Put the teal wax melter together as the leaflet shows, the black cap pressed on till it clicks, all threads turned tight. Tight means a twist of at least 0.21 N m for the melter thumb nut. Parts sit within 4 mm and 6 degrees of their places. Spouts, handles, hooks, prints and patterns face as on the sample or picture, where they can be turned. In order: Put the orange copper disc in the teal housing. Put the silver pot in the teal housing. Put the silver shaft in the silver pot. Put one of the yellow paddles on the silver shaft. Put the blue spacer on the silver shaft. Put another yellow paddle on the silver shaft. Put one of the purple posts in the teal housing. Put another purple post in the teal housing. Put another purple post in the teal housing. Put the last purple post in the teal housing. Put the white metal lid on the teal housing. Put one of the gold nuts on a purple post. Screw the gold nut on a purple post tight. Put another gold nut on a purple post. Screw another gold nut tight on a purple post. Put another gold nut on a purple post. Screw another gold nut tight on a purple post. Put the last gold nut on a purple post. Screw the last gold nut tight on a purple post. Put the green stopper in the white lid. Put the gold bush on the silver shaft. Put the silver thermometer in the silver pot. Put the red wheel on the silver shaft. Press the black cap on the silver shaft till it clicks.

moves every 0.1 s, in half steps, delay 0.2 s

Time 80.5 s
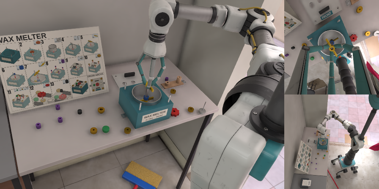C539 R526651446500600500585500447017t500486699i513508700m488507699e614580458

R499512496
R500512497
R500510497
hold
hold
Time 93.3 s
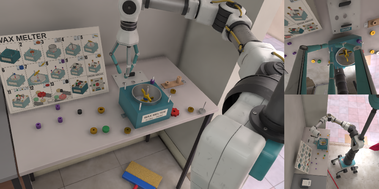C539 R499649458502600501596498472029t500479699i518510700m482511700e589578460

R370542453500488503500
R368546454501488502500
R370546453501488502500
R368546454501488502500
R370546453500488503500
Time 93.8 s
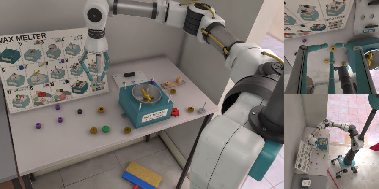C539 R471656449501600501598499480029t500479699i518510700m482511700e561581455

R371548455500486503500
R377552456500486503500
R386560459500488503500
R416568469502490503500
R452570481502494503500
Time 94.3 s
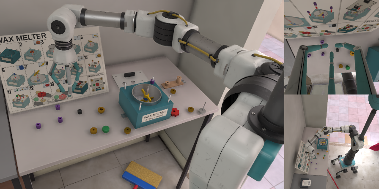C539 R446666441501600500599499488029t500479699i518510700m482511700e535587441

R480552492
hold
hold
hold
hold
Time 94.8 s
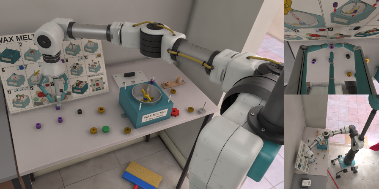C539 R435678438500600500600500493029t500479699i518510700m482511700e524594431

hold
hold
R502498496
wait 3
R502512496
R504524495
R504534495500498500500
R503532493
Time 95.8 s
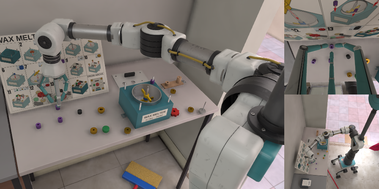C539 R435678438500600500600500493029t500479699i518510700m482511700e524594431

R501520494
hold
hold
Rt500502500i497499500m503498500
Rt500504500i495498500m505497500
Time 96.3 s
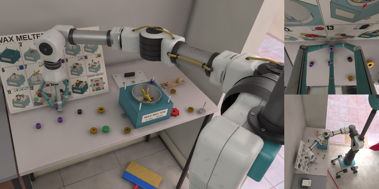C539 R435684437500600500600500494029t500479699i518510700m482511700e524597431

Rt500504500i496498500m505497500
Rt500504500i496497500m505497500
Rt500504500i496497500m505497500
Rt500504500i496497500m505497500
Rt500501500i498499499m503498499
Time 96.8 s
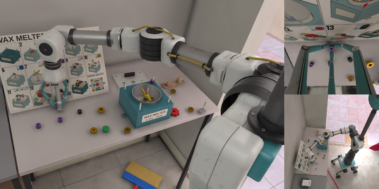C539 R435685437500600500600500494019t500483699i514508700m487508700e524597431

Rt500505498i493496497m508495496
Rt500509497i488493495m513493494
Rt500511496i485492494m514492494
hold
Ri486494494m514491494
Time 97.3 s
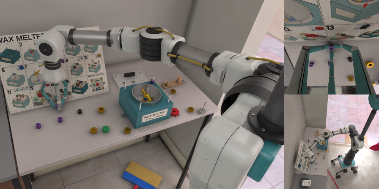C539 R435684437500600500600500494013t500486699i512506699m490506700e524597431

Rt500509497
Ri486494495
hold
hold
R509472499
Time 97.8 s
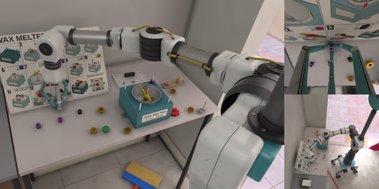C539 R435684437500600500600500494012t500487699i511505699m490506700e524597431

R521444502
R546420509
R573416516
R601424521
R616436524
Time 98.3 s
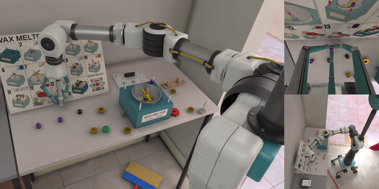C539 R438678438499600500600501494012t500487699i511506699m490506700e528593435

R625444526
R626448527
R626450527i486495495
R626450527
R628452526e619474538
